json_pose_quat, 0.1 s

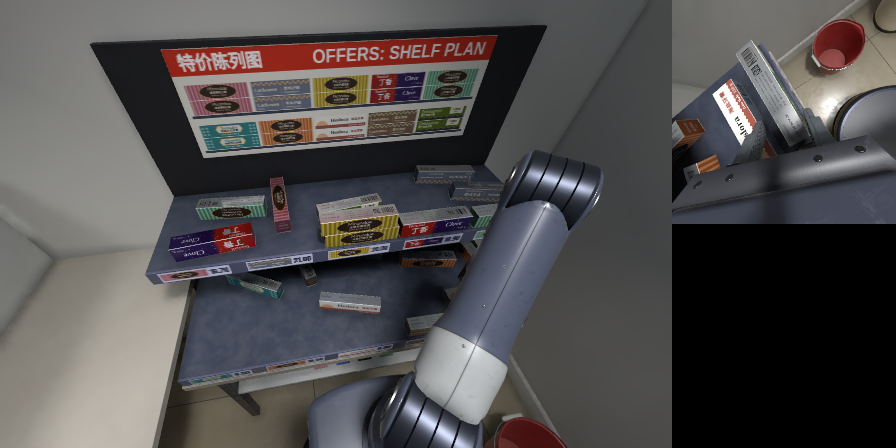R 328 -365 77, -1 -45 -89, -95 28 -13, 55. Base. Head -10 46. Camera 20 139 840, 69 -12 -72, -17 -99 0
{"arm": {"position": [0.328, -0.365, 0.077], "rotation": [0.141, 0.572, -0.787, 0.184], "gripper": 0.055}, "base": [0.000, 0.000, 0.000], "head": [-0.170, 0.799]}

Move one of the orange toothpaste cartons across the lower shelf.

{"arm": {"position": [0.331, -0.364, 0.082], "rotation": [0.098, 0.521, -0.832, 0.163]}}
